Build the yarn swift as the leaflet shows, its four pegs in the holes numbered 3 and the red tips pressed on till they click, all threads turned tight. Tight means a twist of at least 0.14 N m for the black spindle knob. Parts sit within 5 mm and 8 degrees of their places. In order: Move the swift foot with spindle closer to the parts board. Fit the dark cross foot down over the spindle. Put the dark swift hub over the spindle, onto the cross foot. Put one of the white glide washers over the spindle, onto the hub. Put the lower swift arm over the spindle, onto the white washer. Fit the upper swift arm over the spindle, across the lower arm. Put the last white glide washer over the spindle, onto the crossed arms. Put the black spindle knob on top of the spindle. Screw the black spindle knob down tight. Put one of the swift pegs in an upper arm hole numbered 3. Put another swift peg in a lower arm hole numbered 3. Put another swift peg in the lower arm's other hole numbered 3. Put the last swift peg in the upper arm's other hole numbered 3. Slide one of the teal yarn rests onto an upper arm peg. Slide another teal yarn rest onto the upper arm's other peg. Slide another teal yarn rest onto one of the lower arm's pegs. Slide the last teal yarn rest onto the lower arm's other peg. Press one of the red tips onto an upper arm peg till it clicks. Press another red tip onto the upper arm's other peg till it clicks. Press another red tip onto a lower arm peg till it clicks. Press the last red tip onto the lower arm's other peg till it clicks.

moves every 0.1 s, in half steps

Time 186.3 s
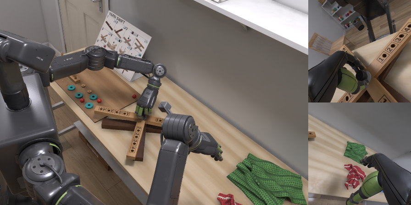C542 R546659373500600500589500546096t515488623i521606624m504606625r487607622l472604602e506653300 L506722480500600499547501588028t521476625i524433625m506433625r490459562l479461555e449662499

L499498498500474500500t496506500i500493500m500494500
L498498501500448500500i500495500
L497500503502428499500e444496550
L498500505502412499500t499500500i500498500m500498500
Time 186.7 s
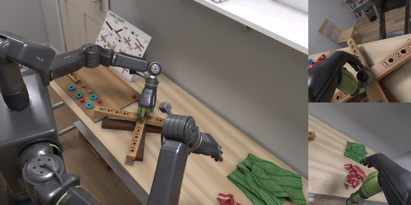C542 R546659372500600500589500546096t515488623i521606624m504606625r487607622l472604602e506653300 L506722480500600499515501599040t517482625i524426625m506427625r490459561l478460555e441662506

L497498503500398500500t499499500i500499500r500500502l500500502
L497496503500392500500r500500504l501501503e414480551
L499496503501394497500t499499500i500501500l501501504e430460539
L501496502501410497500
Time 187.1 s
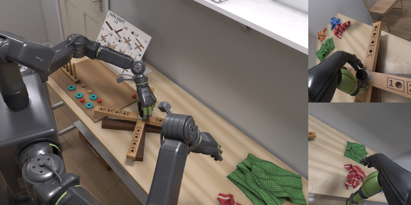C542 R546659373500600500589500546096t515488623i521606624m504606625r487607622l472604602e506653300 L506722480500600500442500582040t516481625i524425625m506426625r490459564l479461558e424657517

L498496501499428498500r500500502e468454513
L498496501499438498500l500500501
L498498501501442497500
L498498501500442500500e499470498
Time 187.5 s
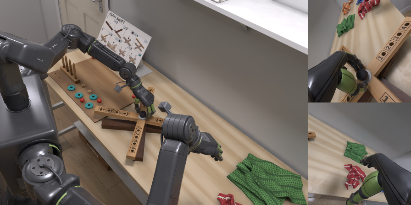C542 R546659373500600500589500546096t515488623i521606624m504606625r487607622l472604602e506653300 L506723480500600500410500545039t515481625i524426625m506426625r490459566l479461559e420647518

L499496498500444500500e500494500
L500496500499444498500
L498498501499438498500
L498496501499426498500
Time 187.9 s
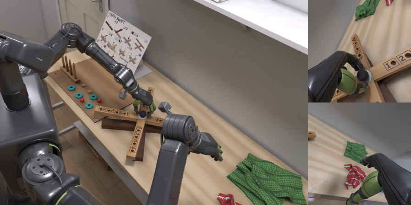C542 R546659373500600500589500546096t515488623i521606624m504606625r487607622l472604602e506653300 L506722480500600499400500503039t515481625i524426625m506426625r490459566l479461559e420648518

L499496498499416498500
L501496497499406498500e555510477
L501496497500398500500
L499496498500394500500e582508453
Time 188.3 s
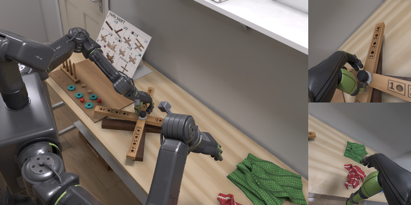C542 R546659373500600500589500546096t515488623i521606624m504606625r487607622l472604602e506652299 L506722480501600499420500440039t515481625i524426625m506426625r490459566l479461559e431651514

L497502497499394503500
L497498497501408502500
L495498498499424503500t500495500i500504500m500504500
L496498500499446503500t500494500e535510471
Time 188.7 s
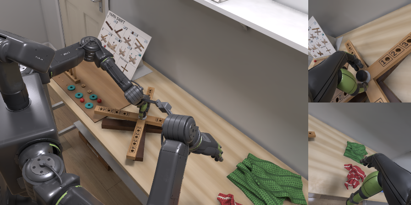C542 R546659372500600500589500546096t515488623i521606624m504606625r487607622l472604602e506653300 L506722480501600499476499403038t515480625i524427625m506427625r490459566l479461559e444655504

L496500500501466502500i500505500m500504500
L496498500500482500500i500501500m500501500
L496498500500494500500t500487497i499506499m500506499r500500498l500499499
Lt502475492i498511497m500512496r500500497l501500497
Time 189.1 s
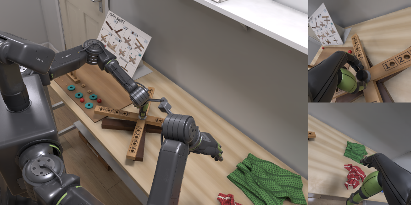C542 R546659372500600500589500546096t515488623i521606624m504606625r487607622l472604602e506653300 L506722480501600499493499400029t516474625i524431625m506430625r490459566l479461559e447655502

Lt502472490i498514496m500514495
L498498501500502500500t502478493i499511497m500511496r500500497l501500497
L497500503500514500500t501480494r500500497l500500497
L496502506501532502500t501482495i499510498m500510497
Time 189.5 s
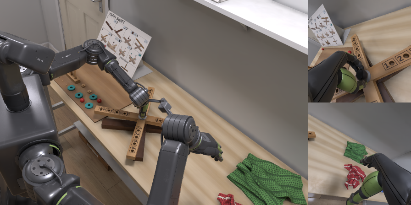C542 R546659372500600500589500546096t515488623i521606624m504606625r487607622l472604602e506653300 L506722480500600499488499401026t516472624i524432625m506431625r490460562l479461556e446655502

L499502507501552502500t500485496i499508499m500508498r500500497l500500498e471486527
L499502507500568500500t497487497i499506499m500505499l500499498
L498502505500562500500t494489497i499505499m500503499r500499497l500499498
L496502506500548500500t493492498i499502499m501502499l500499498
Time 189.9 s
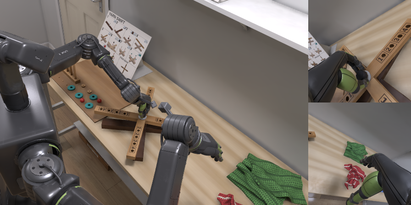C542 R546659372500600500589500546096t515488623i521606624m504606625r487607622l472604602e506653300 L506722480500600499449499414025t521473624i524434625m505433625r490459559l479460553e439653508

L496502506500538500500t491494499i500500499m501501500l500499499
L496498502500488500500t491495499i500499500r499499499
Lr499499500
Li500501500l500500501
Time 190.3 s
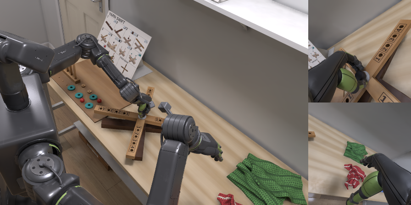C542 R546659372500600500589500546096t515488623i521606624m504606625r487607622l472604602e506653300 L506722480500600499447499415026t517473624i523433625m506430626r490458557l478459552e438653509

Lt495496499i500501500r500500501
hold
Lt496490497i500503500m500506498r500500501l501500501
Lt497478492i499509497m499512495
Lt499466485i498515495m499518492
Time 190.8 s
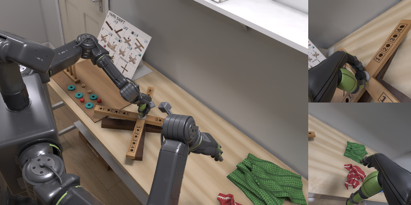C542 R546659372500600500589500546096t515488623i521606624m504606625r487607622l472604602e506653300 L506722480500600499447499415023t517471624i523436624m506431625r490458559l479459553e438653509

Lt499466485i498515495m499519492r500499498l500499499
R496498502 L495498504500502500500t499466485m499520492l500499498
L494498505500506500500
L494498505500512500500m500521492r500499498
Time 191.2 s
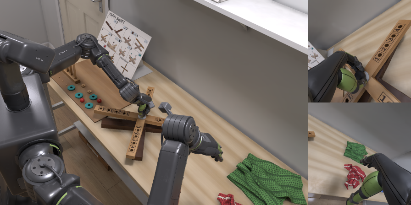C542 R546659372500600500589500546096t515488623i521606624m504606625r487607622l472604602e506653300 L506722479500600499444499417020t517470624i524438624m505431625r490457557l478458552e438653509

L494498505500514500500
L496498506500512500500e492494506
L496498506500514500500
L495498504502514499500
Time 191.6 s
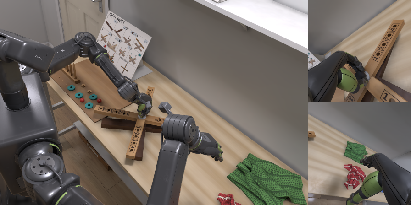C542 R546659372500600500589500546096t515488623i521606624m504606625r487607622l472604602e506652299 L506722480500600499436499423020t520470624i524438624m506432625r490457556l478458551e436652510

L495498504502514499500t495466485m499519492
L495498504500512500500
L495498504500510500500
L496498506500508500500t493467485
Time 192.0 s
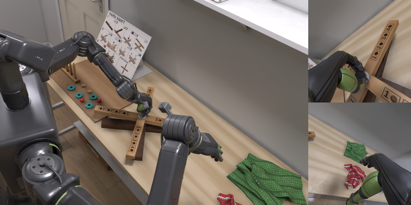C542 R546659372500600500589500546096t515488623i521606624m504606625r487607622l472604602e506652299 L506722480500600499430499428019t521469624i524438624m505432625r490457556l478458551e434652511

L496498506500506500500
L496498502500498500500
Lt491468485m501520491
hold
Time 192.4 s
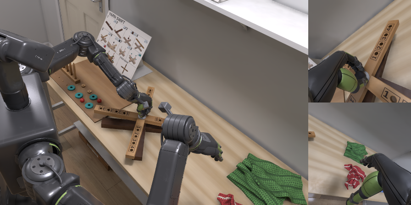C542 R546659372500600500589500546096t515488623i521606624m504606625r487607622l472604602e506652299 L506722480500600499431499427019t520469624i523438624m505432625r490457556l478458551e434653511

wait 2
Lt494476491i499508497m500514494
Lt497493498i500502499m500504498
Lt500501500i500499500m500499500
Lt500503500i500497500m500497500
Lt499506500i500495500m500495500r500500501
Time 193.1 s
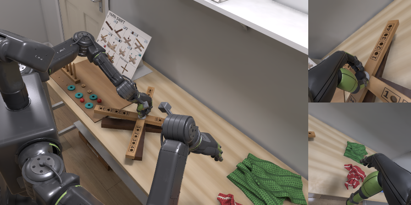C542 R546659372500600500589500546096t515488623i521606624m504606625r487607622l472604602e506652299 L506722480500600499431499428024t521472624i524436624m505429625r490457556l478458551e434653511

Lt496511500i500489501m501491500r500500503l500500503
Lt494512500i500488501m501494500r500502505l500501504
Lt496507500i500493501m501499500r500504505l500501503
L497494499i500497500m501501500r500502505l501502505
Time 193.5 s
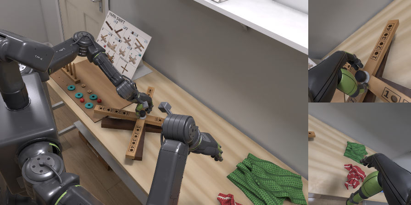C542 R546659373500600500589500546096t515488623i521606624m504606625r487607622l472604602e506652299 L506722480500600499431499428044t516483624i524425625m506423625r490460561l478459555e434653511

L499480498i500499500r500499503
L496462502t499500500r500499503l500501502
L484444514r500500502l500500502
L467438529t499495500i500504500m500505500r500501502
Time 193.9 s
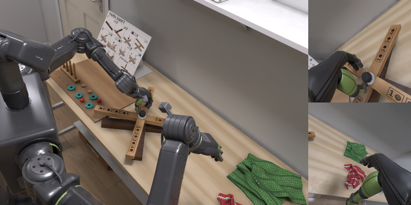C542 R546659372500600500589500546096t515488623i521606624m504606625r487607622l472604602e506652299 L504713481500600499431499428044t515483624i524424625m506424625r490459565l478461559e432649513

L444456546500492500500t500490500e437476531
L427480562500486500500t500495500i500504500m500505500e425486533
L420496570500484500500t500497500i500504500m500505500e412498534
L417498569500486500500t500498500i500504500m500505500e409502527
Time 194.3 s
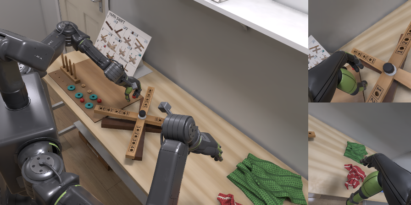C542 R546659373500600500589500546096t515488623i521606624m504606625r487607622l472604602e506652299 L489709494501600499438499422031t515476624i524429625m506431625r490460566l479460559e416646520

L417498569500486500500i500504500
L419498568500488500500t500497500i500503500
L419496568501488502500t500492499i499504500m500504499r500500499l500500499
L417498569501486502500t500501500i500499500m500501500r500500501l500501500
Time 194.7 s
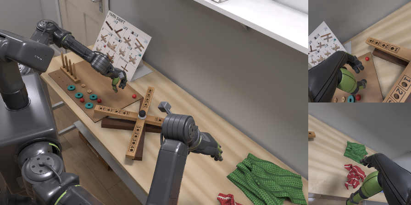C542 R546659373500600500589500546096t515488623i521606624m504606625r487607622l472604602e506653299 L472709509501600499445499416022t515471624i524434625m506435625r490460565l478460559e394648523

L417498569500486500500t501491498i499505499m500504498r500500499l500500499
L419498568500486500500t500503501i500499501m500498501r500500501l501500501
L419496568501486502500i500500501
L418496567501486502500
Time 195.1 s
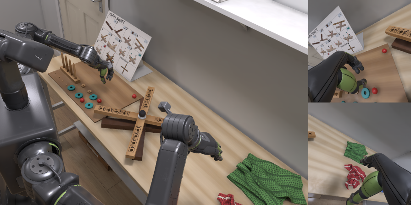C542 R546659373500600500589500546096t515488623i521606624m504606625r487607622l472604602e506653300 L455709523501600499454499411023t515472624i523434626m506434625r490460566l479461560e371652521

L417496567500486500500
L417498567500488500500
L417498567501488502500
L418496567501486502500e435522460
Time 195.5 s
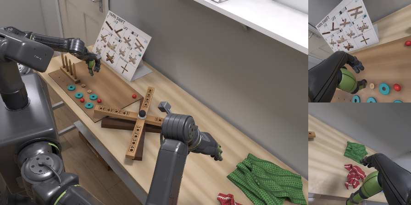C542 R546659373500600500589500546096t515488623i521606624m504606625r487607622l472604602e506653300 L437709538501600499463499407025t515473625i524433626m506434626r490460566l479461560e353655513

L420496566500486500500e440522462
L420496566502486499500
L416498566500486500500
L421496563500488500500
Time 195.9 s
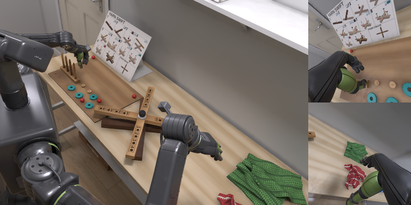C542 R545659373500600500589500546096t515488623i521606624m504606625r487607622l472604602e506653300 L420709553502600498473499404025t515473625i524433626m506434626r490460566l479461560e341659505

L428496558500488500500
L436496552500490500500e483510482
L453498537502492499500
L469498523503494501500
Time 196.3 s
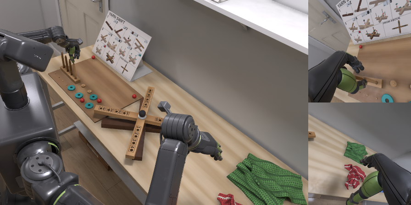C542 R545659373500600500589500546096t515488623i521606624m504606625r487607622l472604602e506652299 L408709563502600499479499402025t515473625i524433626m506434626r490460566l479461560e337660500

L485498511
hold
L501496497500500500500
hold
hold
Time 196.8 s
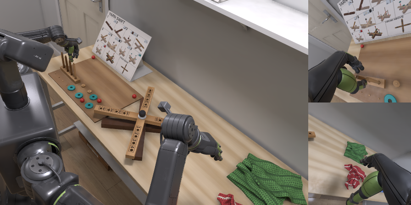C542 R545659373500600500589500546096t515488623i521606624m504606625r487607622l472604602e506652299 L407709564501600499480499402025t515473625i524433626m506434626r490460566l479461560e336660500

hold
hold
L501498497
L503498497
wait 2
L499500498
